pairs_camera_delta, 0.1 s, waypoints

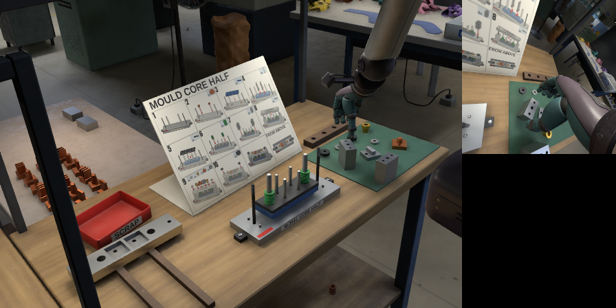R 300 -74 1234, 5 87 50, -16 -48 86, 68, tips 15 5 125, 21 88 126, 4 88 125, -12 89 121, -27 88 110. Base. Camera 702, -6 -86 -50

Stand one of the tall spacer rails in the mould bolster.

position x=+16 y=+17 z=+26 rotation rx=+0.7 ry=+2.8 rz=+1.5 grip=-1 thumb thumb_x=+0 thumb_y=+0 thumb_z=+0 index index_x=+0 index_y=+0 index_z=+0 middle middle_x=+0 middle_y=+0 middle_z=+0 little little_x=-1 little_y=+3 little_z=-1 | base forward=+0 left=-1 turn_left=+0.0
